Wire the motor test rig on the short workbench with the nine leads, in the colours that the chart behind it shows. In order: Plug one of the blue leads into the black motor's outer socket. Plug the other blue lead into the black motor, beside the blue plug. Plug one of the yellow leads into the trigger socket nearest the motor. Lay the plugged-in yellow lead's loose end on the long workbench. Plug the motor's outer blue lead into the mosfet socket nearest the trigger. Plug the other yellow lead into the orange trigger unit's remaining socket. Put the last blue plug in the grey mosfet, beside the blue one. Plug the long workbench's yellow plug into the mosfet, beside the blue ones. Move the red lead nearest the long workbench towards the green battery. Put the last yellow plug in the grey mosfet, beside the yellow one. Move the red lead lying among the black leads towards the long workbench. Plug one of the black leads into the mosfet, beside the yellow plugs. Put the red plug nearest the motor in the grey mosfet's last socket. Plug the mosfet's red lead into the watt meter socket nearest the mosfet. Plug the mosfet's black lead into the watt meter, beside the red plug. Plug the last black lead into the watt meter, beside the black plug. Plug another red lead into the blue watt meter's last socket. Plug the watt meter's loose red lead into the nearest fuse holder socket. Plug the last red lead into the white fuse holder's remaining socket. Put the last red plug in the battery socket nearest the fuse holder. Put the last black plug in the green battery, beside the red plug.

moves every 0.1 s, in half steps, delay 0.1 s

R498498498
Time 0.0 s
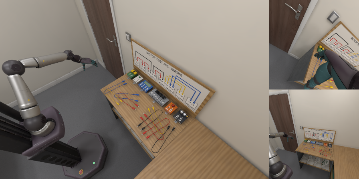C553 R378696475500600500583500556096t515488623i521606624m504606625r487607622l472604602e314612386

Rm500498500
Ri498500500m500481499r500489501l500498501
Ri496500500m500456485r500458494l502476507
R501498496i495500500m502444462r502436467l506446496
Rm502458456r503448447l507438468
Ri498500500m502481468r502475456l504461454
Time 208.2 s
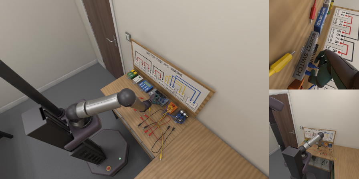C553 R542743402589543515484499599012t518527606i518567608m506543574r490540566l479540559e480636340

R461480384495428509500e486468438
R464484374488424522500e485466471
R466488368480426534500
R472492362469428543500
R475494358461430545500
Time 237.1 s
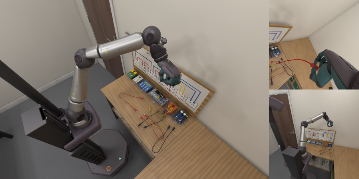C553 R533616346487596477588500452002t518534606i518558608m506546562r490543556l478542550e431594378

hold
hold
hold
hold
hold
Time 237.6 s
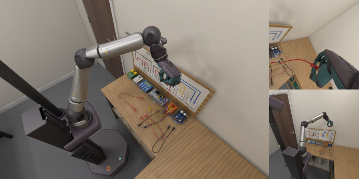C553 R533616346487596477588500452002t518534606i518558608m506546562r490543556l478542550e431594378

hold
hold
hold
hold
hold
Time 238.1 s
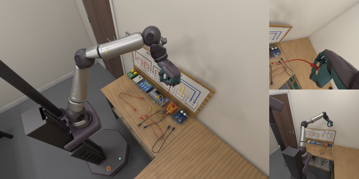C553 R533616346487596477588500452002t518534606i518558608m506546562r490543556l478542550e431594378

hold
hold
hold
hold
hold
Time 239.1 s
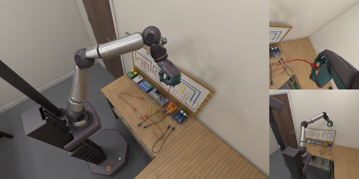C553 R533616346487596477588500452002t518534606i518558608m506546562r490543556l478542550e431594378

hold
hold
hold
hold
hold
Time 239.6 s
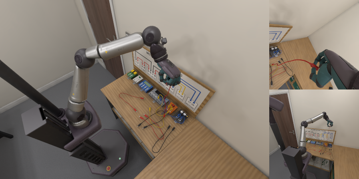C553 R533616346487596477588500452002t518534606i518558608m506546562r490543556l478542550e431594378

hold
hold
hold
hold
hold
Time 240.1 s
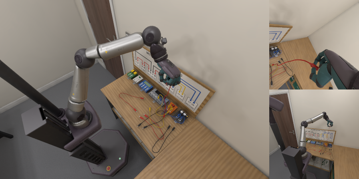C553 R533616346487596477588500452002t518534606i518558608m506546562r490543556l478542550e431594378

hold
hold
hold
hold
hold
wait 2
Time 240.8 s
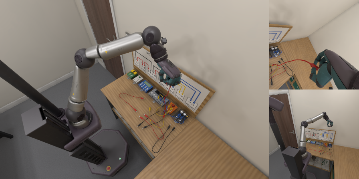C553 R533616346487596477588500452002t518534606i518558608m506546562r490543556l478542550e431594378

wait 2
R490500499502500499500
R479502502
R461502506505498497500
R441504513505498497500
R419506521507496496500e402470500
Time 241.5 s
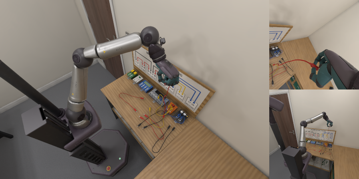C553 R530616347488597478588500452002t518534606i518558608m506546562r490543556l478542550e424592378

R402510531510496494500e382468492
R394512546510494494500e371470485
R392514560509494496500e372476482
R395514579509494496500t502506497i501493496e383488489
R401514595509494498500t502508497i501492496
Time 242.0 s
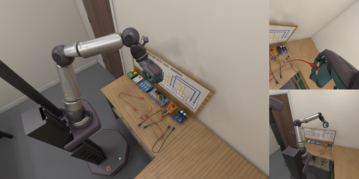C553 R510618356493598484589499455002t518534606i518558608m506546562r490543556l478542550e400586376

R404512608509494498500t502509496i502491495
R404512615509494498500t502510495i502490494
R406510617509494498500t501511495i502489494
R405510619509494498500i502489493
R407510620507494498500t501512494i502488493
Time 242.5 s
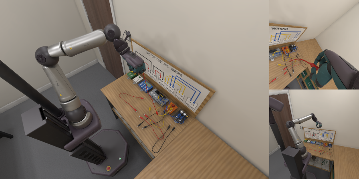C553 R492621378495599489591500459001t518535606i518557608m506546562r490543556l478542550e381590378

R407512620507492498500
R410512618507492498500
R410512618509492498500t502508497i502492496
R410512618509494498500t502509496i502491495
R410512618509494498500t502511495i502489494
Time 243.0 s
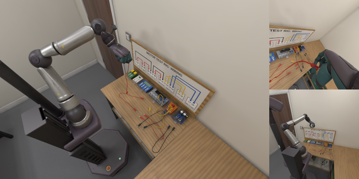C553 R473624403498600494593499463001t518535606i519557608m506546562r490543556l478542550e367596382

R412512617507494498500t501507498i501492496
R417510614507494498500t501506498i500494497
R427510608506494500500
R438510603504494499500t501506498
R448510598504494501500t501507497i501493496
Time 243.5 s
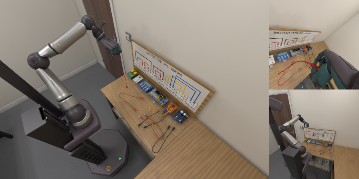C553 R457626427500600498594499467002t518534606i518557608m506546562r490543556l478542550e361602386

R458508594502494501500t502508496i502492495
R463508589502494501500t502510495i502491495
R468508587502494501500t502511495i502490494
R471508581t501512494i502489493
R474508574502496501500t501512494i502488493
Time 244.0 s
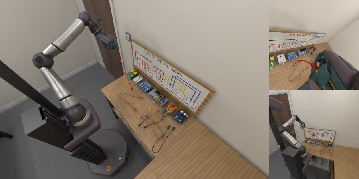C553 R448628446500600499596499471001t519535606i518557608m506546562r490543556l478542550e363607393

R478508565
R483506555
R486504544t502511495i502489494
R490502535t501509496i501490495
R492502523t501506498i500494497
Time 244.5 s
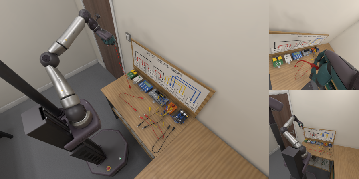C553 R445630459500600499596499472001t518535606i520557608m506546562r490543556l478542550e367610399

R494500513t501505498
R496500505
Ri501494497
hold
hold
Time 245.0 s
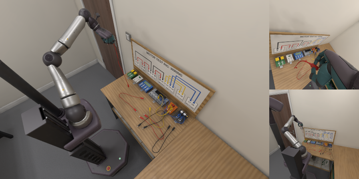C553 R444630462500600499596500472002t518534606i518557608m506546562r490543556l478542550e368611400

hold
hold
R502498494
hold
hold
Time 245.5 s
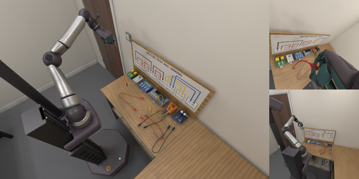C553 R444630462500600499596500472002t518534606i518557608m506546562r490543556l478542550e368611400

R500496494
hold
hold
hold
hold
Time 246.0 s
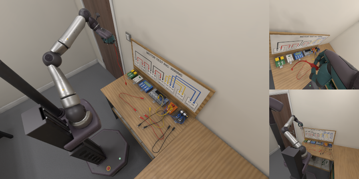C553 R444630462500600500596500472002t518534606i518557608m506546562r490543556l478542550e368611400

hold
hold
hold
hold
hold
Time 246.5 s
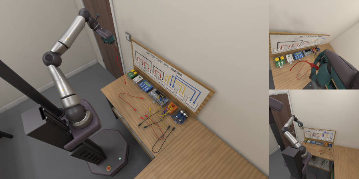C553 R444630462500600500596500472002t518534606i518557608m506546562r490543556l478542550e368611400

hold
hold
hold
hold
hold
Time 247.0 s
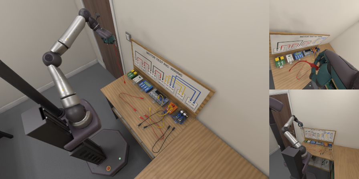C553 R444630462500600500596500472002t518534606i518557608m506546562r490543556l478542550e368611400

hold
hold
hold
hold
hold
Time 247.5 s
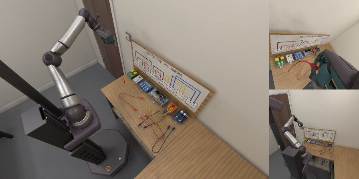C553 R444630462500600500596500472002t518534606i518557608m506546562r490543556l478542550e368611400

hold
hold
hold
hold
hold
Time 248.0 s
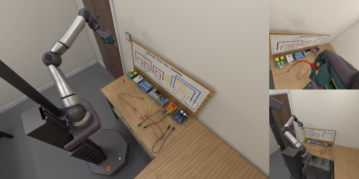C553 R444630462500600500596500472002t518534606i518557608m506546562r490543556l478542550e368611400

hold
hold
hold
hold
hold
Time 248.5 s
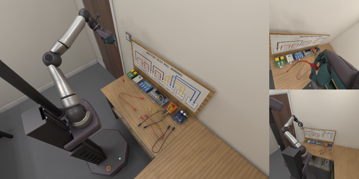C553 R444630462500600500596500472002t518534606i518557608m506546562r490543556l478542550e368611400

hold
hold
hold
hold
hold
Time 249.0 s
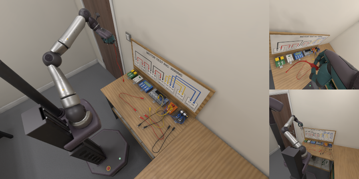C553 R444630462500600500596500472002t518534606i518557608m506546562r490543556l478542550e368611400

hold
hold
hold
hold
hold
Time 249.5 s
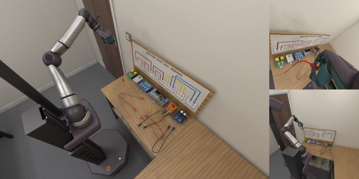C553 R444630462500600500596500472002t518534606i518557608m506546562r490543556l478542550e368611400

hold
hold
hold
hold
hold
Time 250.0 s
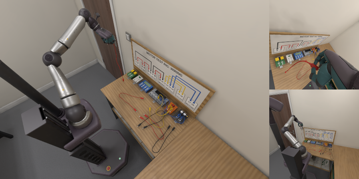C553 R444630462500600500596500472002t518534606i518557608m506546562r490543556l478542550e368611400

hold
hold
hold
hold
hold
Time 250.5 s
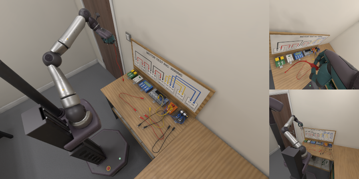C553 R444630462500600500596500472002t518534606i518557608m506546562r490543556l478542550e368611400

hold
hold
hold
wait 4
Re505490495
Re511474482
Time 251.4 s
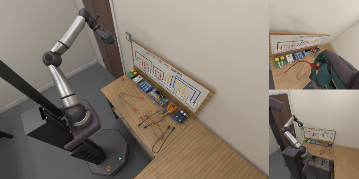C553 R444630462500600499596500472002t518534606i518557608m506546562r490543556l478542550e368610399

Re521460470
R501498496e526454466
Re530454465
Re534456468
Re536460468
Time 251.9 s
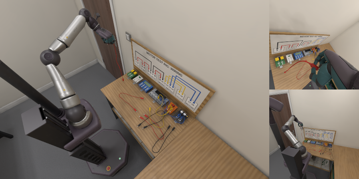C553 R444630462500600499596500472002t518534606i518557608m506546562r490543556l478542550e373602393

Re537462471
Re539466471
Re540468474
Re542472476
R499502496500498500500e534478480
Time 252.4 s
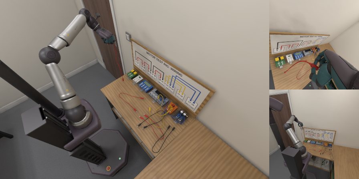C553 R444630462500600499596500472002t518534606i518557608m506546562r490543556l478542550e381595387

R499510496e523484485
R499524496500496500500e509490488
R497538497500496500500
R497552495500494500500
R496562491500492500500t500506497
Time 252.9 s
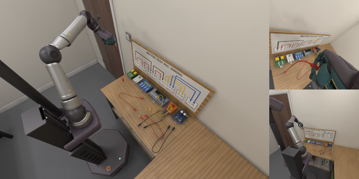C553 R444634462500600499597500474002t518534606i518557608m506546562r490543556l478542550e383592384

R493570479500492500500
R489576466500490500500
R480580451502488501500
R476584437502488501500
R472586428502488501500
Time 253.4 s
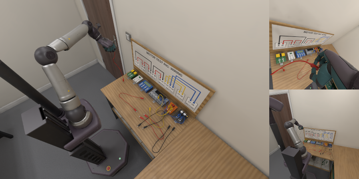C553 R442649457500600499598500480002t517534606i518557608m506546562r490543556l478542550e381588376

R471588424500486500500t501508496i502493496
R472588422500484500500t501509495i502491495
R476590421500482500500t501509496i502492496
R482592421500480500500
R489592420500476500500t501505498i500494497
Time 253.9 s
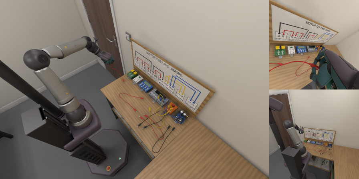C553 R437667442500600500600500491001t517535606i520558608m506546562r490543556l478542550e381583363

R493592421500474500500
R496592422500472500500t501506497i500493496
R500594423500472500500t502508497i502492496
R505592422502470501500t502510496i502491495
R514592425506470502500t502511495i502490494
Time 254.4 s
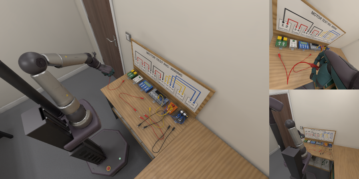C553 R436686427500600500600500509001t517535606i519557608m506546562r490543556l478542550e384581355

R523590425510470503500t502512494i502488493
R530590427512470503500e473512532
R535590427511468505500e430534574
R532586430511470505500
R533580434511472505500e379602660
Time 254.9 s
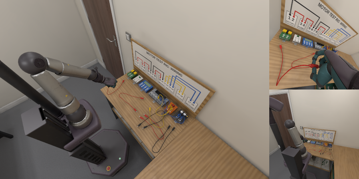C553 R441705413498600505595500530000t516536605i525556608m506546562r490543556l478542550e377585364

R533574439512476503500e410628683
R542576439512480503500t505511495i496488492e467646696
R549580437510484501500e521656696
R551586435e564660681
R553588436t504510495i500489493e594660656
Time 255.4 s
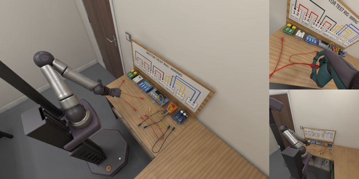C553 R448721401495599511590500544001t518536606i520557608m506546562r490543556l478542550e369613402

R551588435t503511495e612656628
R551588435t502512494e621650602
R547584436501504502500t501509496i501492496e619640574
R542580437502508501500t501505498i501495498
R537576440502512501500
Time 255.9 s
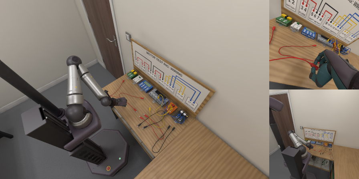C553 R459739389494599512590500545001t519535606i518557608m506546562r490543556l478542550e392642422

R532570443500516500500i501495497
R529566446500516500500e572588511
R524560451500516500500
R519552460500512500500
R514542471500508500500
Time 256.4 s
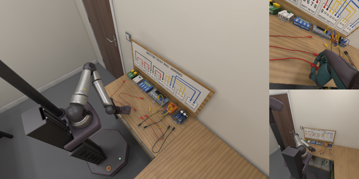C553 R465752378495599512594500535002t520535606i518558608m506546562r490543556l478542550e407660425

R508534479
R504524486500502500500
R502516492
R502508494
hold
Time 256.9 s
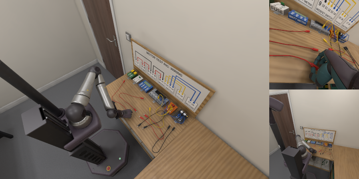C553 R467758375496599513594500533002t520535606i518558608m506546562r490543556l478542550e411665425

R499502498
hold
Rt499505498i501494497
hold
hold
hold
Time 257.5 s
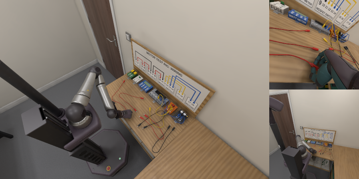C553 R466759375496599513594500533002t518535606i518558608m506546562r490543556l478542550e411665425

hold
hold
R500500500
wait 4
Rt501504499i501496498
Rt500501499i500499499
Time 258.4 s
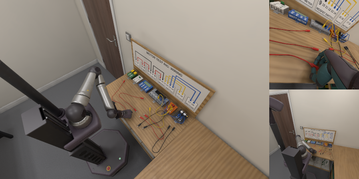C553 R467759375496599513594500533002t518534606i518558608m506546562r490543556l478542550e411665425

Rt500499500i500501500
Rt500496501i500503500
Rt500494501i499506499m500500501
Rt500494501i499506499m500499505r500499502l500499501
Rt499498499m500498507r500498506l501498505
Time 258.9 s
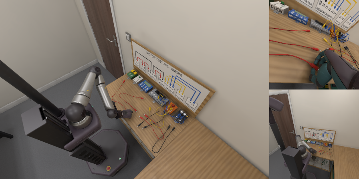C553 R467759375496599513594500533011t518528607i518564608m506545564r490543556l478542550e411665425

Ri500501500m500498507r500498505l501497505
R501496496t500502499m500499506r500497505l501499506
R501490496m500500505r500498503e494498500
R501480498t500501500r500499503l501500503
R499466498l500500502
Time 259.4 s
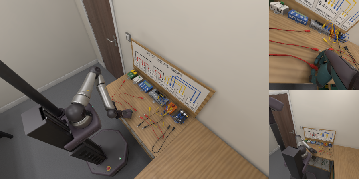C553 R467758375496599513595500533010t518529606i518565608m506543574r490539563l479539558e410665425

R499452498r500500502
R499452496r500501501l500500501
R501458498r500501501
R499474498r500501501e492478500
R501484498
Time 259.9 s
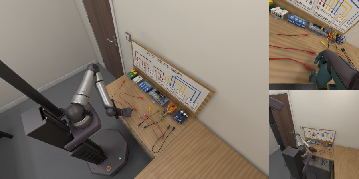C553 R467750375496599513594500533009t517530606i518565608m506543574r490540565l478539559e409657424

hold
hold
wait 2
R501498498
R511492499504502501500
R527486499508504502500
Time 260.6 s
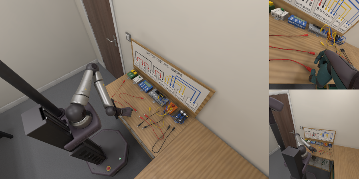C553 R467749375496599513595500533009t517530606i518565608m506543574r490540566l478539559e409656424

R558478501515506504500e568478486
R588474503519508505500e592476475
R615474505523510506500e606478469
R629480504523510506500e610484462
R638488505523510506500e609490457
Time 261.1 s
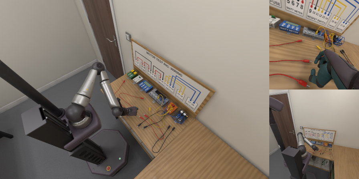C553 R484745377493596525596500527009t517530606i518565608m506543574r490540566l478539559e426652420

R640496505521510506500e607496451
R639504507522510504500e599508450
R631512507522510504500e593514449
R617520505522510504500e584522450
R598524504522508504500e575526452
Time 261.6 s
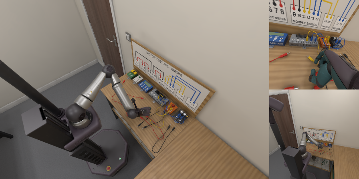C553 R511746379491591540598500521009t517530606i518565608m506543574r490540566l478539559e446653410

R570522503518508503500
R545518502514506502500
R523510500
R511506499
hold
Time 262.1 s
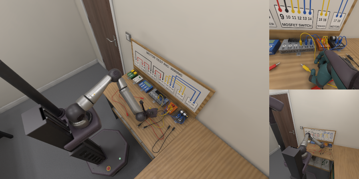C553 R521749380491587548598500518009t517530606i518565608m506543574r490540566l478539559e454656404

hold
hold
R497506510501502498500
R496516522
R492530537500504500500
R493542542500504500500
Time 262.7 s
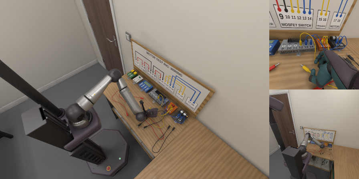C553 R521751382492587549599500517009t517530606i518565608m506543574r490540566l478539559e453657406

R493546533e483528516
R495544519
R498534508
R499522502
hold
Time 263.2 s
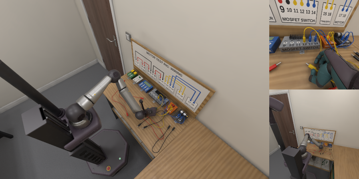C553 R520759388492587549599500515009t517530606i518565608m506543574r490540566l478539559e451662407

R499506498
hold
hold
Rt499505500i500495500
hold
hold
